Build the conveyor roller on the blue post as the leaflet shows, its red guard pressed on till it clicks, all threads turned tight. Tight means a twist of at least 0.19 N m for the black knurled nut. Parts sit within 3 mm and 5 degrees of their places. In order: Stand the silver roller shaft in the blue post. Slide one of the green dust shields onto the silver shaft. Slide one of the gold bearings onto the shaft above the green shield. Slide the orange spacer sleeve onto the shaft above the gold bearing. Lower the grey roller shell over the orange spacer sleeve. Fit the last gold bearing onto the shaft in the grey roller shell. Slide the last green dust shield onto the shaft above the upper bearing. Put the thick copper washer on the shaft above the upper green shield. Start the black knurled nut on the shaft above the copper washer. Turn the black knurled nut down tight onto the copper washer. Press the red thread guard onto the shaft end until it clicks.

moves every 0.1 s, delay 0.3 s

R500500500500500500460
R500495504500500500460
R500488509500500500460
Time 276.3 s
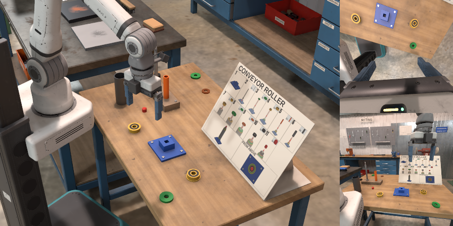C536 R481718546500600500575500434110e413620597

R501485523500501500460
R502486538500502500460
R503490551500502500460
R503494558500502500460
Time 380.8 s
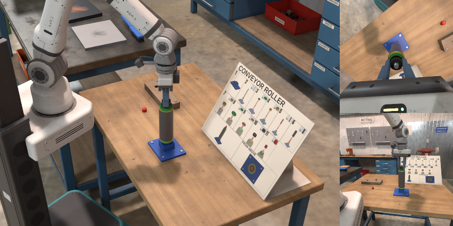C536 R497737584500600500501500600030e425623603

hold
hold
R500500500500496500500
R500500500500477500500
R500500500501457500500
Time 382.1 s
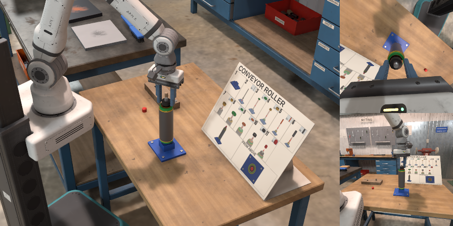C536 R497737585500600500401500511038e425623603

R500500500500445500500
R500500500500445500500
R500500500500445500500
R500500500500445500500
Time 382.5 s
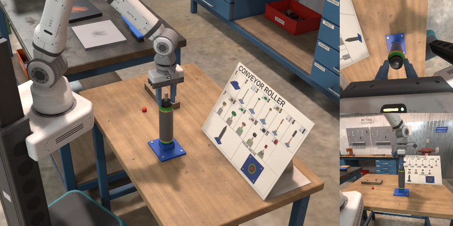C536 R497737585500600500418500442038e425623603

R500499500500445500500
R500499500500445500500
R500500500500445500500
R500500500501445500500
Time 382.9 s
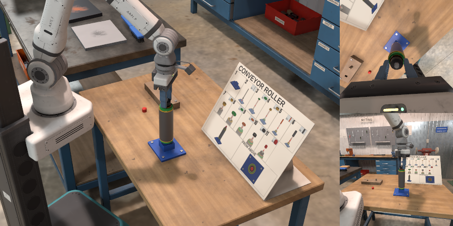C536 R497737585500600500488500401038e425623603

R500500500501445500500
R500500500500445500500
R500500500500445500500
R500500500500445500500
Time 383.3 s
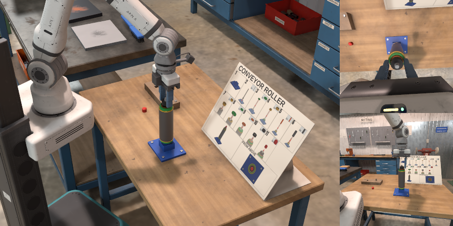C536 R497737585500600501565501424038e426623603

R500500500500445500500
R500500500500445500500
R500499500500445500500
R500500500501445500500
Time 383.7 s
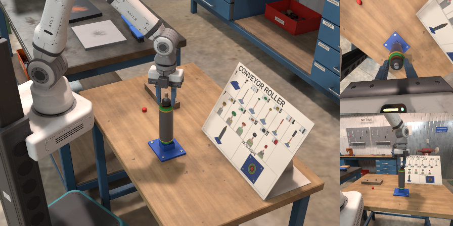C536 R497737585500600500600500496038e426623603

R500500500501445500500
R500500500500449499500
R500499500500468499500
hold
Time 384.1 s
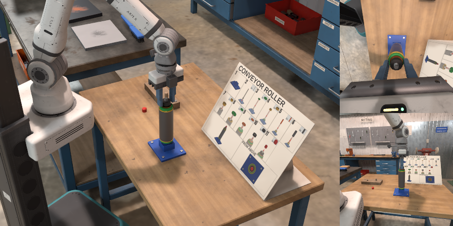C536 R497737585499600500570500571038e426623603

hold
hold
R500500500500500500462
hold
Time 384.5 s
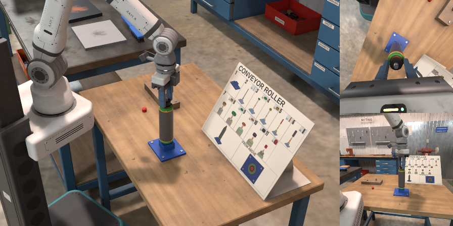C536 R497737585500600500548500588038e425623603

hold
hold
hold
hold
R500500500500504500500
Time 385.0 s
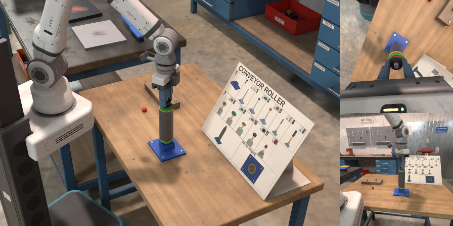C536 R497737585500600500547500588030e425623603

R500500500500523500500
R500500500500543500500
R500500500500553501500
R500500500500555501500
R499500500500555501500
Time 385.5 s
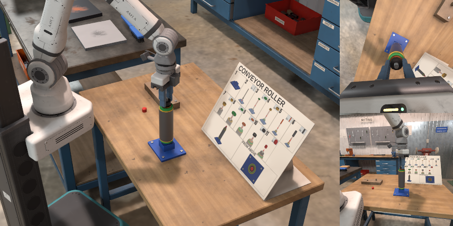C536 R497737585500600500567500574030e425623603

R499500500500555501500
R499500500500555501500
R499500500500555501500
R499500500500555501500
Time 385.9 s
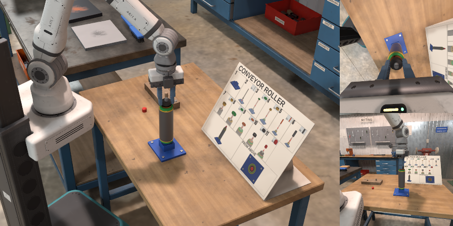C536 R497737585501600500600499502030e425623603

R499500501500555501500
R499500501500555501500
R499500500500555501500
R499500500501555501500
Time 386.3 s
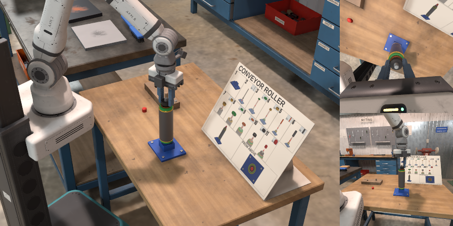C536 R497737584501600500569499428030e425623603

R499500500501556501500
R499500501501556501500
R499500501500555501500
R500500501500555501500
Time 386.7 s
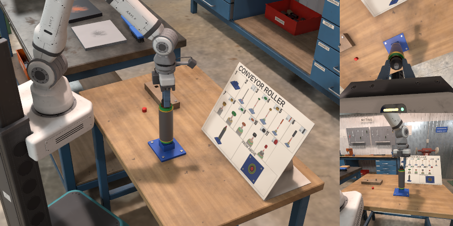C536 R497737584501600500493500400030e425623603

R500500500501555500500
R499500500501555500500
R500500500500555500500
R500500501500555501500
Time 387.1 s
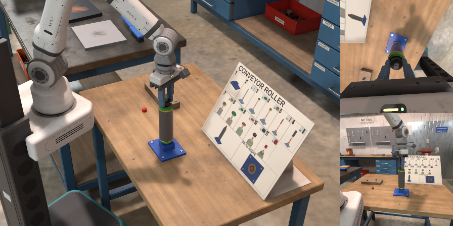C536 R497737585500600500422500438030e425623603

R500500501500555501500
R499500500500555500500
R499500500500555500500
R500500500500555501500
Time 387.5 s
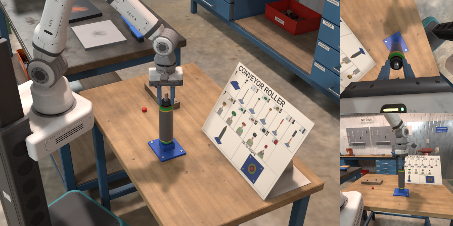C536 R497737585500600500401500516030e426623603

R500500500500555501500
R499500501500555501500
R499500501500551501500
R500500500500532501500
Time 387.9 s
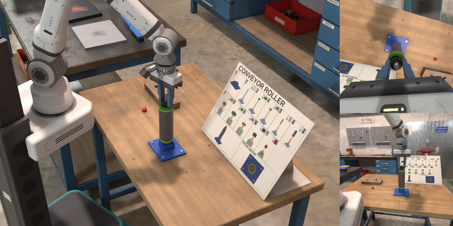C536 R497737584500600500445500583030e425623603

R500500500500512501500
hold
hold
R499500500500500500510
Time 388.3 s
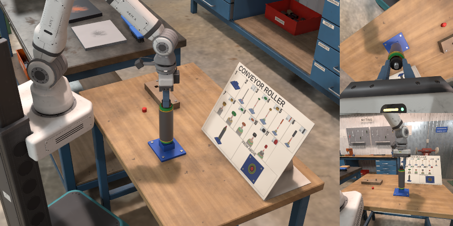C536 R497737585500600500501500600030e426623603

R500500500500500500509
hold
R500500500
R500500500500496501500
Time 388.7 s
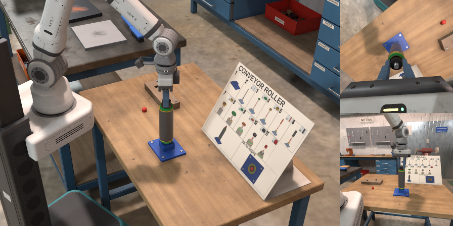C536 R497737585501600500502500600036e425623603

R500499500500477500500
R500500500500456500500
R500500500501447500500
R500500500501445500500
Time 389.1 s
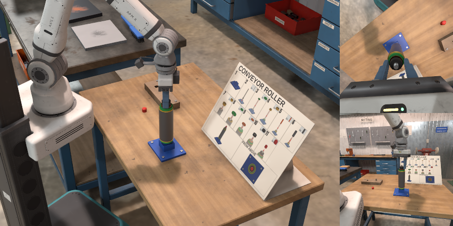C536 R497737585500600500495500600039e426623603

R500500500500445500500
R500500500500444500500
R500499500500444500500
R500500500501445500500
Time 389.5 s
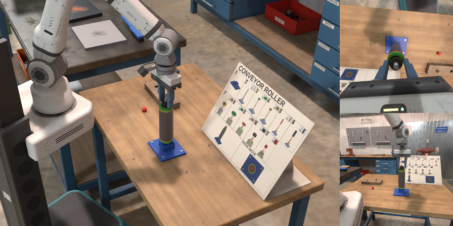C536 R497737585500600500419500559039e426623603

R500500500501445500500
R500500500500445500500
R500500500500445500500
R500500500500445500500
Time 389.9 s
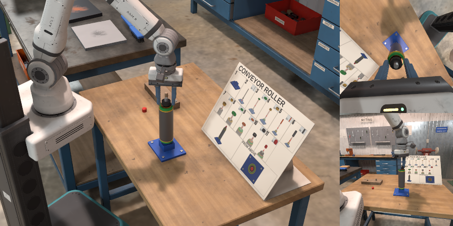C536 R497737585500600500401500489039e426623603

R500500500500445500500
R500499500501444500500
R500499500501444500500
R500500500500449500500
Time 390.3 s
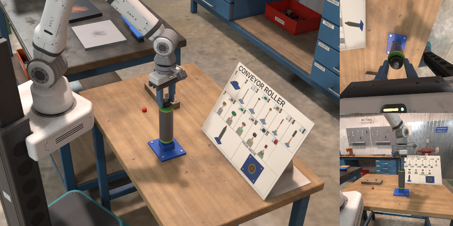C536 R497737585500600500441500420039e426623603

R500500500500468500500
hold
R500500500500498500500
hold
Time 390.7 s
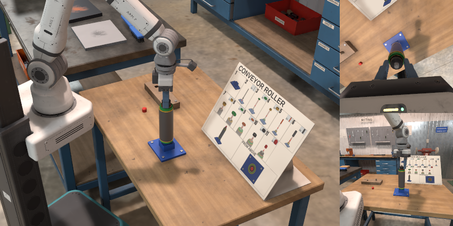C536 R497737585500600500513500401039e426623603

hold
R500500499500501500461
R501500499
hold
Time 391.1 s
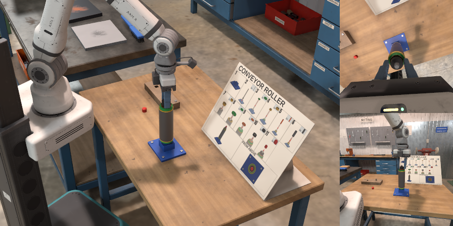C536 R497737585500600500518500402039e426623603

R501500500500503500500
R500500500500521500500
R500500500500541500500
R500500500499550500500
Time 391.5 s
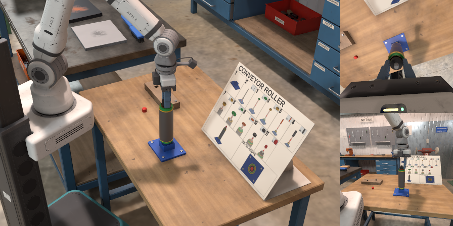C536 R498737584500600500516500401031e426623603

R500500500499551500500
R500500500500551500500
R500500500500551500500
R500500500499551500500
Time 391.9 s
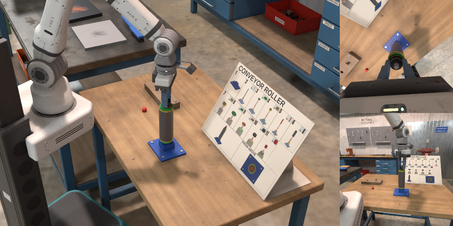C536 R498737584500600500459500409031e426623603

R500500500499551500500
R500500500500551500500
R500500500500550501500
R500500500500545501500
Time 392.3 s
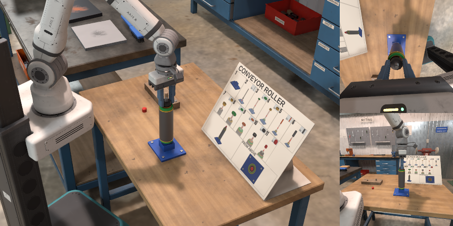C536 R498737584500600500407500463031e426623603

R500500500500538500500
R500500500500530500500
R500500500500523500500
R500500500500513500500
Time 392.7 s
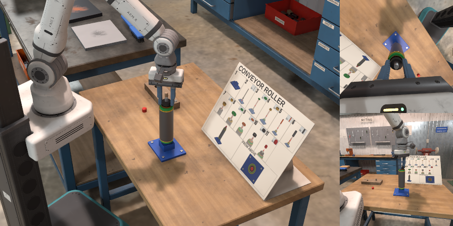C536 R498737584500600500405500532031e426623603

hold
hold
R500500500500501501515
hold
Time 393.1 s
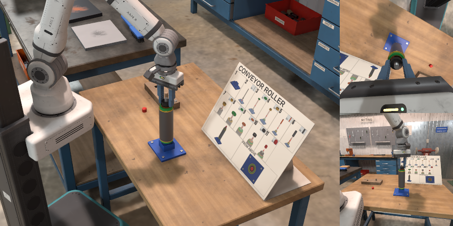C536 R498737584500600500417500556030e426623603

R500500500500501500500
hold
hold
hold
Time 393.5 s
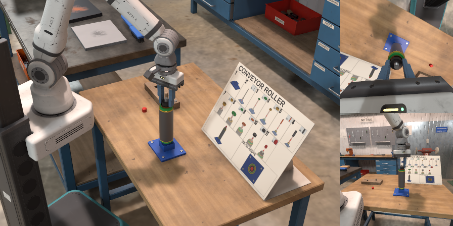C536 R498738584500600500417500556038e426623603

R500498500
R500489500
R500479501
R498475504
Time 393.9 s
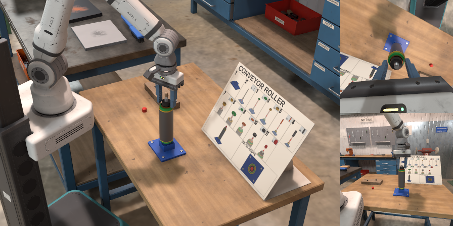C536 R498737584500600500418500557045e426623603

R496478510
R492491522500498500500
R488507534
R484522543500497500500
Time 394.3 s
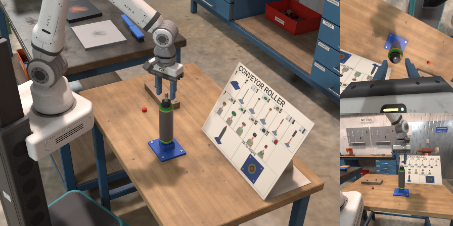C536 R497728586500600500418500557045e420621605

R482532547500496500500
R482537548500496500500
R482539547501495501500
R483540545501495500500
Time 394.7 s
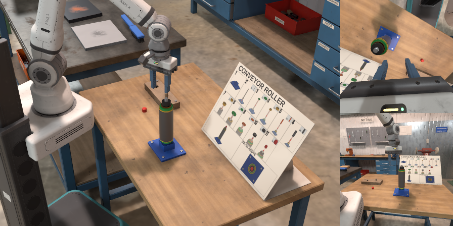C536 R490736604500600500415500553045e417620610

R483541544500495500500
R483543544500495500500
R484544543501496500500
R486542539501496500500
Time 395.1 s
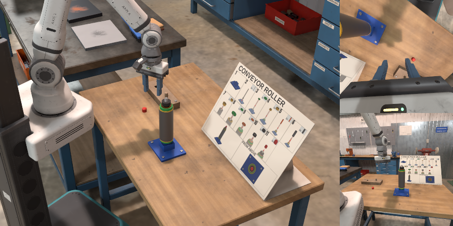C536 R482756626500600499411500545045e425622616

R487539533501497500500
R491531524501498500500
R495522514
R498511506
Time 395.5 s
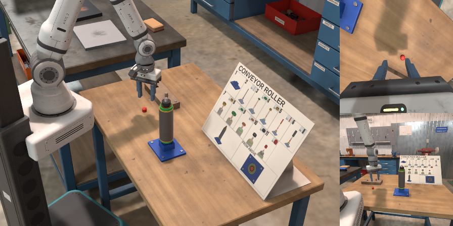C536 R476771641500600499409500541045e438629628

hold
hold
hold
R499506500500500500492
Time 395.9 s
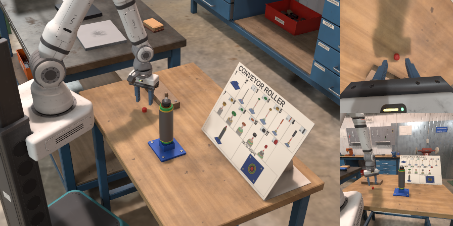C536 R475778644500600500409500540045e443633632

R499513499
R499519499500499500500
R500520500
R500516500
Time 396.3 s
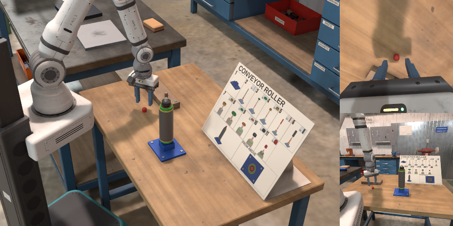C536 R475780644500600500409500540041e445634633

R500510500
R499505500
hold
R500500500
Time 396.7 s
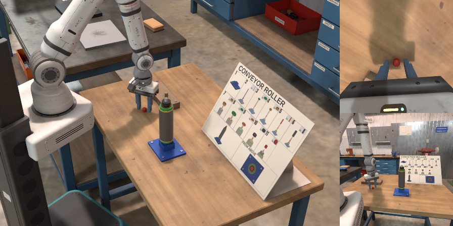C536 R475787644500600500408500540037e451639635

hold
R500499500500500500463
hold
hold
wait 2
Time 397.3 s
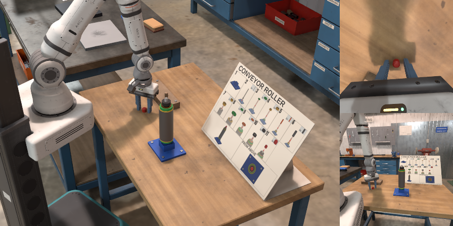C536 R474787644500600500408500540036e452639635

hold
R500498500
R501490499
R501480496
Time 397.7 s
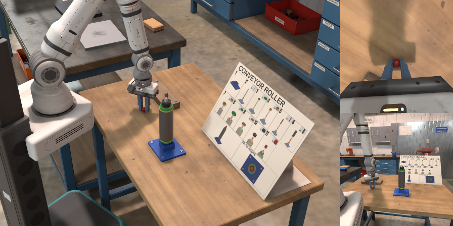C536 R474787644500600500408500540018e452639635

R503468489500499500500
R507459480500498500500
R511454472500498500500
R513453466499498500500
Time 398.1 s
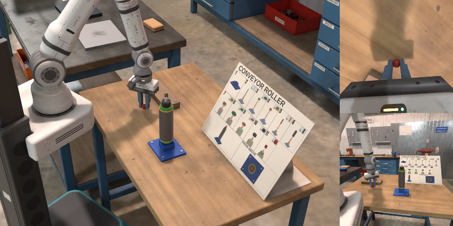C536 R476777641500600500408500539018e445634631

R513454463499497500500
R514455461500496500500
R515457459500497500500
R516459458499497500500
